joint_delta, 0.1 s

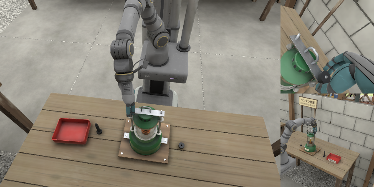R joints 59 20 57 88 -6 46 -20, 548 -58 287, -2 -1 -100, 97 24 -2, 33, tips 12 16 104, 17 62 106, 3 61 105. Torso joints 475. Base. Camera 907 44 868, -59 -11 -80, -15 99 -2

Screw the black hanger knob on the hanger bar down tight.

R495675576343507687172500t500500500i500501500m501500500 B500500500
